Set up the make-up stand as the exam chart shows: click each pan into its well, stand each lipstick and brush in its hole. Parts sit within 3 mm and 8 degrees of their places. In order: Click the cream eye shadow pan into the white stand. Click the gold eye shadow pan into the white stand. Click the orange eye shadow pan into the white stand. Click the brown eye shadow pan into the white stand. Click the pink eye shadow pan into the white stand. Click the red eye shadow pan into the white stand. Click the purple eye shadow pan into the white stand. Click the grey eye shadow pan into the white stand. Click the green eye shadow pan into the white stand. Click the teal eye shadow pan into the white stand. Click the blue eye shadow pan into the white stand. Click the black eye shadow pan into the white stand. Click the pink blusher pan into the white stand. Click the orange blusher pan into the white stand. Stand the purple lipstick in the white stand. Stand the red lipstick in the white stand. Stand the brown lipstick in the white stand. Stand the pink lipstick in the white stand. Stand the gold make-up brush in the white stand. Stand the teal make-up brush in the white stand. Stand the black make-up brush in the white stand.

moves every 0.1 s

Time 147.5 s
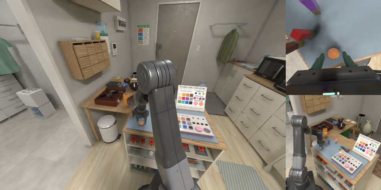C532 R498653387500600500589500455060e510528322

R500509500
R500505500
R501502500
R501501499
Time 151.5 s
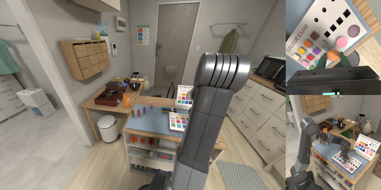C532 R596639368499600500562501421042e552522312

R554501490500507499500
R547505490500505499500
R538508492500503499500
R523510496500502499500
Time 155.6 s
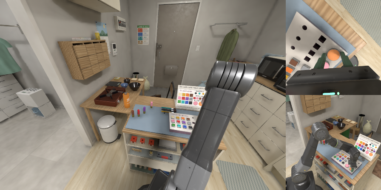C532 R618648364500600500555500417049e566529318

hold
R500500499
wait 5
R499493500
R496487501
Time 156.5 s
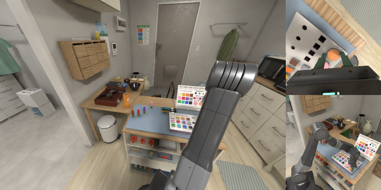C532 R618647364499600500555500416049e565529318

R485485506500499500500
R472487513500498500500
R460489519500495500500
R452491522500493500485
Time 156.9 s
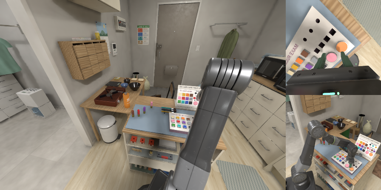C532 R608642369500600500558500419049e558526316

R449493524500492500500
R449494524501492500500
R449495524501492501500
R449495524500492501500
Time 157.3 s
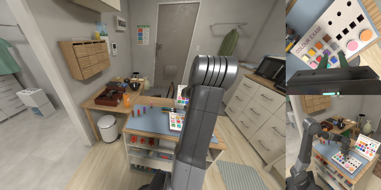C532 R586639380500600500567500426034e548524317

R449495524500492500500
R449496525500492500500
R450495524501491501500
R450496524501491501500
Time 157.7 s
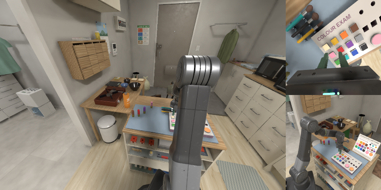C532 R565638391500600500576500435034e539524320

R450495524500492501500
R449496524500492500500
R450495524500492500500
R450495524501492501500
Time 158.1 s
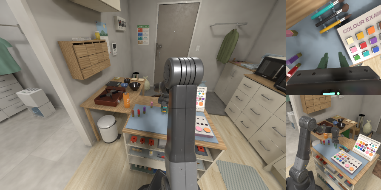C532 R546636400501600500583499444034e531527325

R450496524501492501500
R450496524500492501500
R450496524500492500500
R451496523501492500500
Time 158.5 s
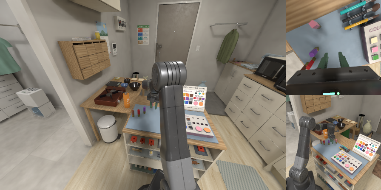C532 R521634413500600500589499455034e521531332

R456498520501494501500
R465500516500496501500
R478503511
R489505505
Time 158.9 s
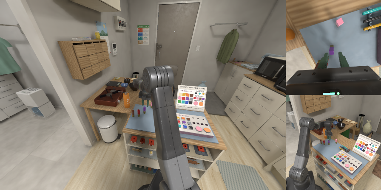C532 R506635420500600500592500461034e514537337

R497504501
hold
R500499499
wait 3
R501499498
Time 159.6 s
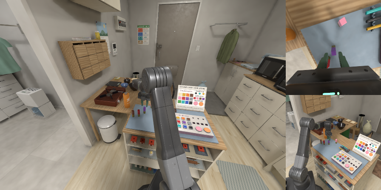C532 R505636421500600500592500461034e514537338

hold
hold
hold
R501506498
R500513498500499500500
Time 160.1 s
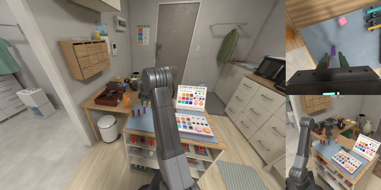C532 R505638421500600500592500461034e514537338

R500515498
R500514499
R501510499
R500506499
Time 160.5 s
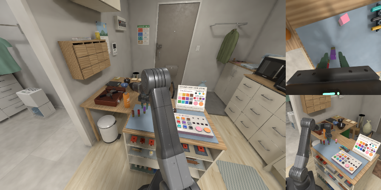C532 R505643420500600500592500462034e513539340

hold
hold
R501499499500500500466
hold
hold
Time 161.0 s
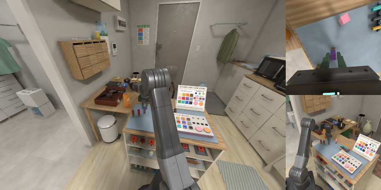C532 R505644420500600500592500462017e513539340

hold
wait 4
R500494499
R502488498
R510480495
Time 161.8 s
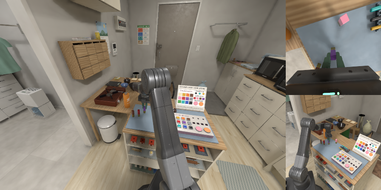C532 R506642420500600500592500462017e514539339

R521476492
R535478487500499500500
R544484484500498500500
R549489483500497500500
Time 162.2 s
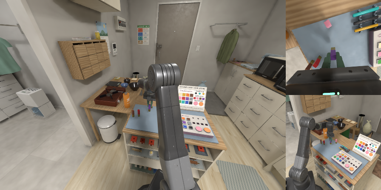C532 R519633416499600500593501463017e521532333

R551492482
R551495481500498499500
R551496481500497499500
R551496481500497500500
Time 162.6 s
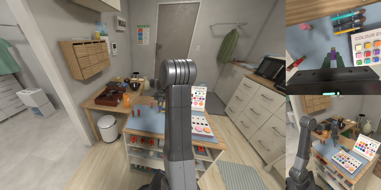C532 R541631408500600500594500467017e530528327

R551496481500498500500
R551497482500498499500
R551497482500498499500
R551497481500498500500
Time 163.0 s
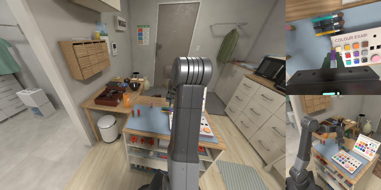C532 R563630400500600500595500470017e539526323

R551496481500497500500
R550496481500497499500
R550497481500498499500
R551497481500498499500
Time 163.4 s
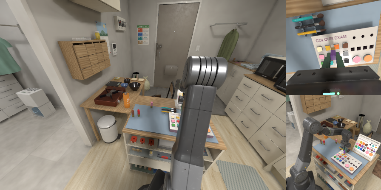C532 R584629393500600500597501474017e547525320

R551497482500498500500
R550497482500498500500
R550498482500497499500
R550500481
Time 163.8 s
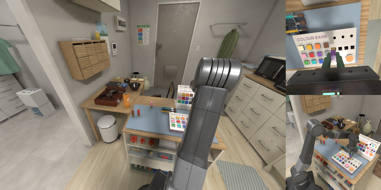C532 R606628385499600500597501477017e556527319

R549501482500498499500
R543505485500498500500
R533508488
R519510492
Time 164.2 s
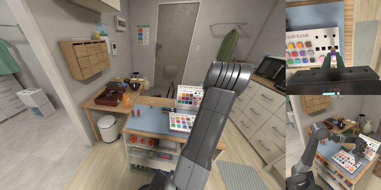C532 R624630378499600500598501480017e565530320

R508509496
R501506499
hold
hold
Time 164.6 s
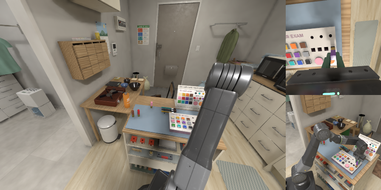C532 R626633378500600500598500480017e567531321

hold
hold
hold
R499499500
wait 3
R498502499
R498505499499500499500
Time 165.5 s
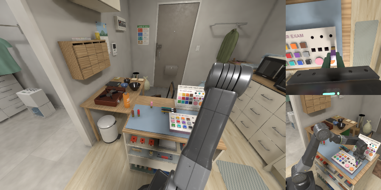C532 R626634378500600500598500480017e567531321

R499506500
R499505500
R499505499
R499505499
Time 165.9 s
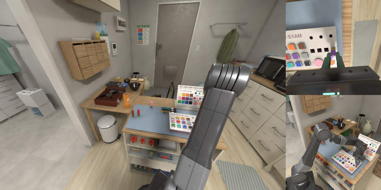C532 R626636378500600499598499480017e567532322

hold
hold
hold
R500505499
R500510499
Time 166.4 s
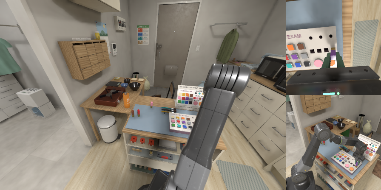C532 R626638378500600499598499480017e568532323

R500510500
R499507500500500500510
R499504499500500500508
hold
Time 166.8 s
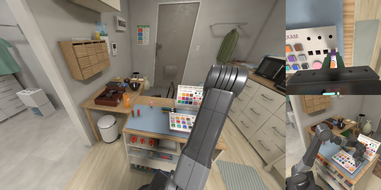C532 R626642378500600499598500480017e569533324

hold
hold
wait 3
R499494500
R499487500
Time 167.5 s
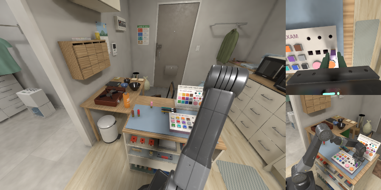C532 R626641378500600499598500480025e568533324

R495478500
R489472502500499500500
R475474506500498500500
R461481509500496500509
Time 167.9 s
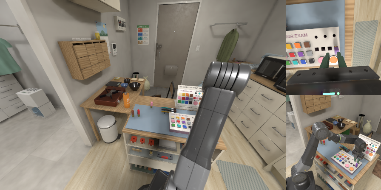C532 R620631379500600499598499481025e563529321

R451488510500494500500
R448492511500494500500
R446496512500494501500
R446499512500493501500
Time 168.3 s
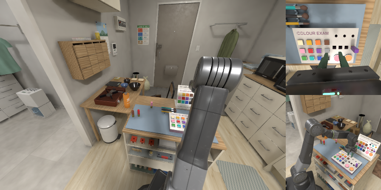C532 R599627385501600499599499490034e552525318

R447500512500493500500
R447501512501493500500
R446500512501493501500
R446500512500493501500
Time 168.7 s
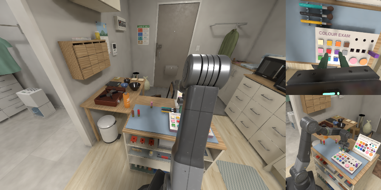C532 R576628390501600500600499500034e543523317

R447501512500493501500
R447501511500493501500
R447500511500493500500
R447500512501493500500
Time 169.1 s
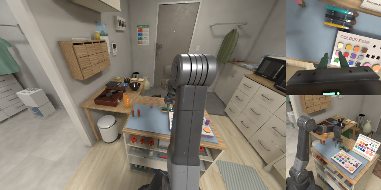C532 R556628395500600499600500510034e535523318

R447501512501493501500
R447501512500493501500
R447500512500493501500
R447500511500493501500
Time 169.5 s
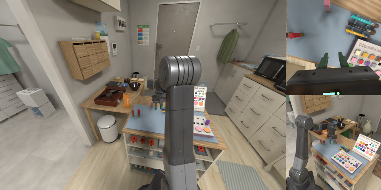C532 R530629402501600500598499521034e526525321

R447501511500493501500
R447502512501494500500
R448503512501494500500
R449504511500493501500
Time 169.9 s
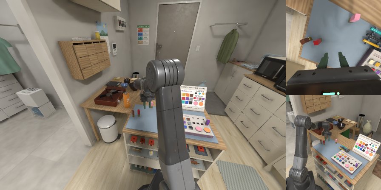C532 R507630407501600500595499531034e517529325

R456508510500495501500
R465510508500497501500
R479511504
R492510501
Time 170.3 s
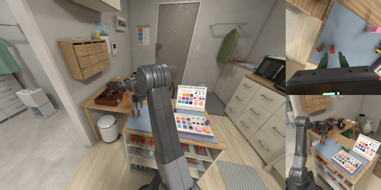C532 R492634411500600499593500536034e509533330

R499506500
R500502499
hold
hold
